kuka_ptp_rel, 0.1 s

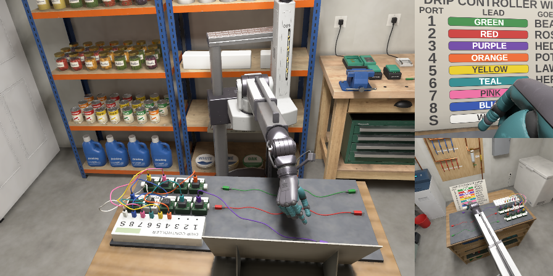R joints 4 97 232 4 -48 43, 921 -14 109, 35 45 -82, 80 -60 1, 6, tips 15 30 122, 15 65 123, 6 36 86, -8 32 78, -18 32 70. Torso joints 555. Base. Camera 1678 -334 925, -84 4 -54, 9 99 -7

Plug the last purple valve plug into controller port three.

PTP_REL {A1 -0.34, A2 -1.33, A3 3.8, A4 1.23, A5 1.31, A6 -1.49}
GRIP(6.2)
